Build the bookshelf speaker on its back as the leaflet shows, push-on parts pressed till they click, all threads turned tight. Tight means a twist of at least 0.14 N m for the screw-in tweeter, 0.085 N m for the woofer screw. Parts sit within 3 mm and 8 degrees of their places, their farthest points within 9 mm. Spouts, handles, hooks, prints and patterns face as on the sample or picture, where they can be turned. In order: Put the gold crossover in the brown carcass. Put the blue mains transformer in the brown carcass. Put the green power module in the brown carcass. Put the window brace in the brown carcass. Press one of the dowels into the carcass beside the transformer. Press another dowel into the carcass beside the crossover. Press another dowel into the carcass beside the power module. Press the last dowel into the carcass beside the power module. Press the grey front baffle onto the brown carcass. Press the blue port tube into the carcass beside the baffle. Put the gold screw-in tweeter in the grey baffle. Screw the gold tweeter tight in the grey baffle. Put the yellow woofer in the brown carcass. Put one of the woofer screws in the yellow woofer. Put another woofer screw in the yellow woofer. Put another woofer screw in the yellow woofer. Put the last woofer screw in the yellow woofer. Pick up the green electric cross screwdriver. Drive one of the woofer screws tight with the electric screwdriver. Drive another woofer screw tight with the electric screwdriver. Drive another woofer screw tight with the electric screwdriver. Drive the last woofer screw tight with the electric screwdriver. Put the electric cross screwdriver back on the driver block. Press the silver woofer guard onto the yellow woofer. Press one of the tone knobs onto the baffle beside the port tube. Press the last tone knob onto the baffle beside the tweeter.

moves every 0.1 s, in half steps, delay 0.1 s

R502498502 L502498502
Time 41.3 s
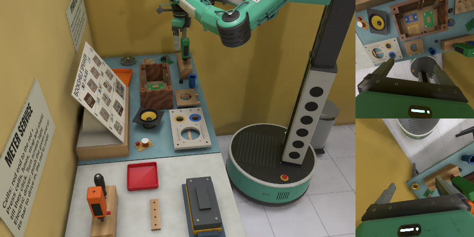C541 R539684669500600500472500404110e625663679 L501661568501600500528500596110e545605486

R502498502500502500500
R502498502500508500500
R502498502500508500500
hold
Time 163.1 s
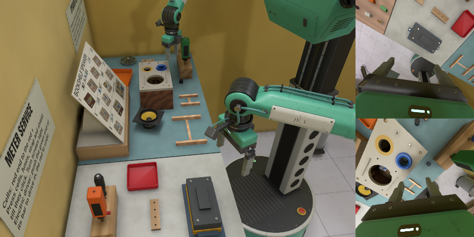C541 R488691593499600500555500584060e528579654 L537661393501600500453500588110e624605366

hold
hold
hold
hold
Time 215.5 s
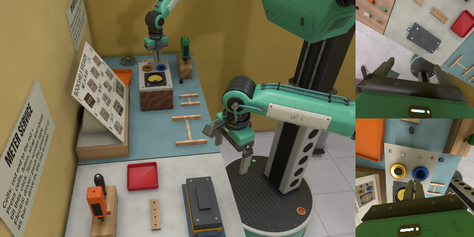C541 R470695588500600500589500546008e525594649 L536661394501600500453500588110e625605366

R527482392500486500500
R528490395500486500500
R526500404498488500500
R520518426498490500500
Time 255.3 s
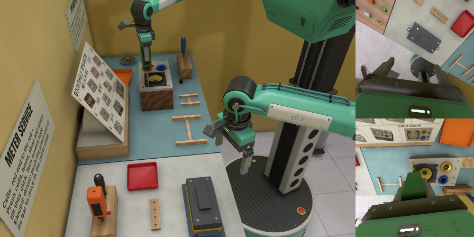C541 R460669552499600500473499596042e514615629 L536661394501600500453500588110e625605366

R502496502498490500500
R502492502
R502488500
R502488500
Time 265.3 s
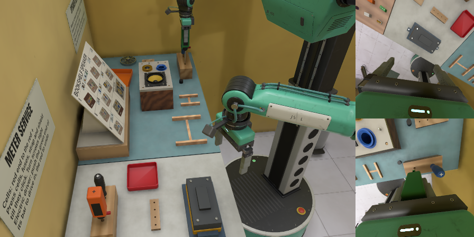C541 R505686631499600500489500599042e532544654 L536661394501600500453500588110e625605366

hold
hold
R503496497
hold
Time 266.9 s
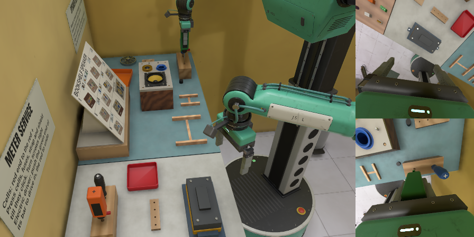C541 R504689631498600501488499599042e531549655 L536661394501600500453500588110e625605366

R502500502
R504502501
R506506499
R506506499
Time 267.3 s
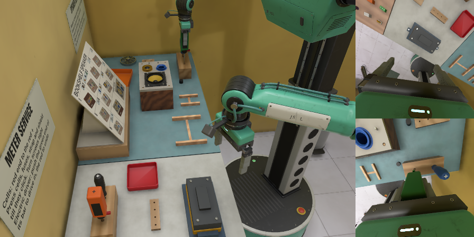C541 R504690631499600500488499599042e531549655 L536661394501600500453500588110e625605366

R504506499
R502508500
R502508500
R502508500
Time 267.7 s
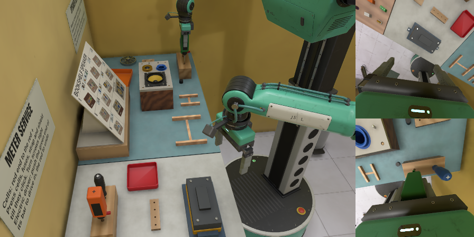C541 R504693631498600501488499599042e531552655 L536661394501600500453500588110e625605366

R502508502
R504506501
R504506499
R504508499
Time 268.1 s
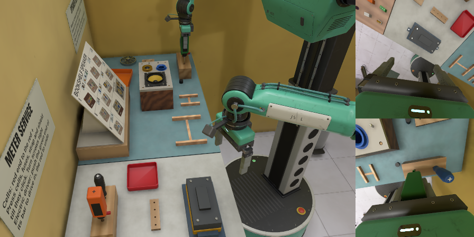C541 R504695631498600500488499599042e531554656 L536661394501600500453500588110e625605366

R502508500
R502506502
R502506502
R504508499
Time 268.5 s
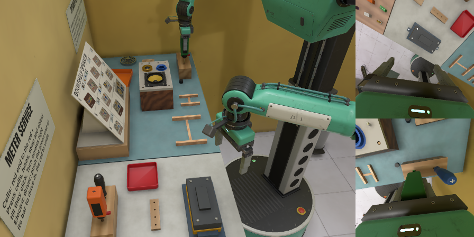C541 R504698631498600500488499599042e531557656 L536661394501600500453500588110e625605366

R504508499
R502506500
R502506502
R502508502
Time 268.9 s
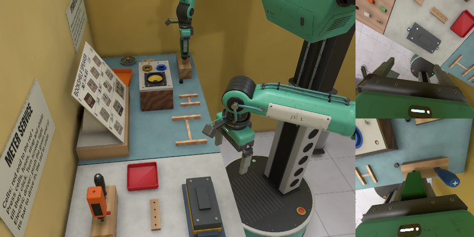C541 R504700631498600501488499599042e530559656 L536661394501600500453500588110e625605366

hold
R504498499
hold
hold
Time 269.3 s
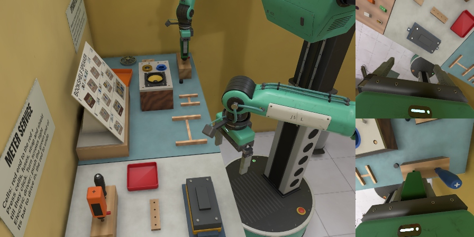C541 R504701631498600501488499599042e530561656 L536661394501600500453500588110e625605366

R502496500502500500516 L504482499
R502494500500500500500 L504462499
R504478499 L502440500
R504458499 L504428499
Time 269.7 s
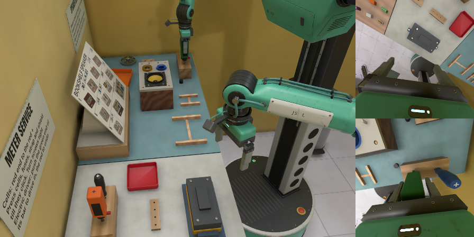C541 R504700631498600500488499599058e530560656 L536656394501600500453500588110e625604366

R502428500 L504438499
R504408499500502500500 L502458500
R504424499500514500500 L504478499
R502450498500530500500
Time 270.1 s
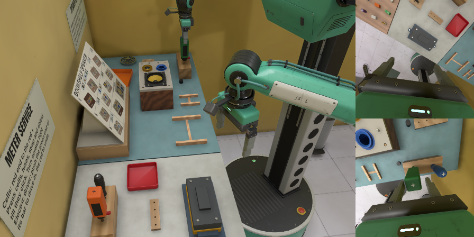C541 R504685631498600501490499600058e531546654 L536644394501600500453500588110e623600364

R496468501500552500500
R489476505498568500500
R485482505498576500500e514496507
R481486506500580500500
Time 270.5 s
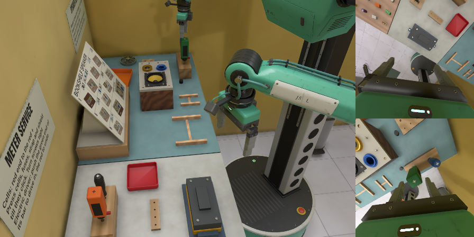C541 R502678631498600501533500595058e533538653 L536644394501600500453500588110e623600364

R477490507500580500500
R475492508500580500500
R475494506500580502500
R475496508500580502500
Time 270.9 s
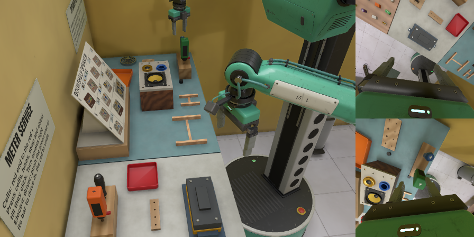C541 R497676633499600501582500558058e535539654 L536644394501600500453500588110e623599364

R477496507498576500500 L502498500
R479494507498570500500
R485494505500554500500
R490496502500536500500
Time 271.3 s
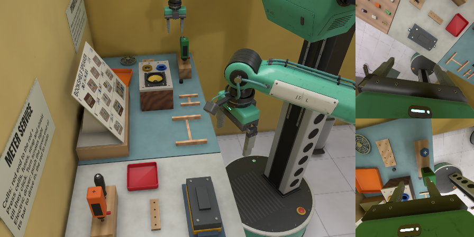C541 R491676635499600501600501506058e535541655 L536644394501600500453500588110e623599364

R496498501500516502500
hold
R504498499500500500500
hold
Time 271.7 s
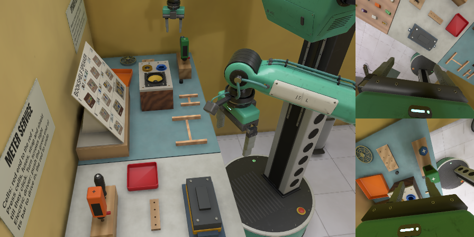C541 R490675635498600501600502494058e535541655 L536644394501600500453500588110e623599364

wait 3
L504498499
L506498499
hold
hold
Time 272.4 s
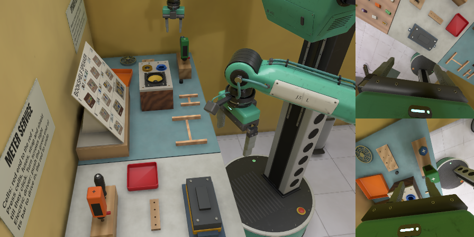C541 R490675635498600501600502494058e535541655 L536644394501600500453500588110e623599364

hold
B501496503
B503485513
B506470525
R497504507 B510457535
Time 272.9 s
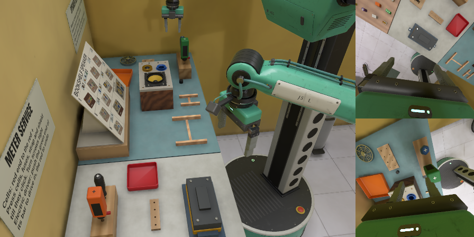C541 R487675634498600501600502496058e531541656 L537644394501600500452500588110e624599366

B511451539
B511452539
B510459534
B507471525
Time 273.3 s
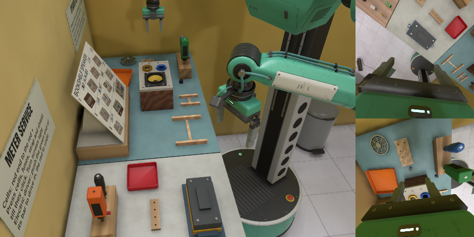C541 R460676635499600500600501507058e503541660 L537643402501600500442501582110e628599383

B503486512
hold
hold
hold
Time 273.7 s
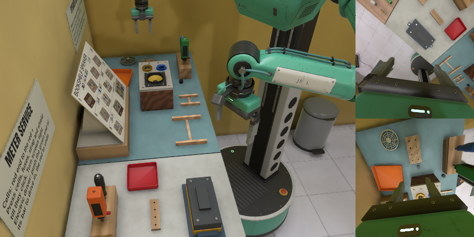C541 R450676632499600500599501512058e491540660 L538644403501600500438500579110e630599389

hold
hold
hold
hold
